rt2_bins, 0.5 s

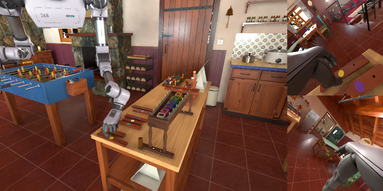R 329 -279 369, 50 -3 -87, 87 9 49, 96, tips 15 -12 123, 26 105 124, 5 106 125, -16 106 122, -40 102 103. L 368 172 52, 0 0 -100, -62 79 0, 40, tips 15 -19 124, 23 -74 126, 5 -74 126, -11 -40 66, -27 -38 59. Base. Camera 1110 74 574, -86 35 -38, 38 93 -1

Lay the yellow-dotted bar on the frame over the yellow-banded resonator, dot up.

0 128 128 128 128 128 128 0 128 128 128 128 128 128 128 128 128 128 128 128 128 128 128 128 128 102 128 128 126 149 128 128 128 128 128 128 128 128 128 128 128 128 128 128 128 128 128 128
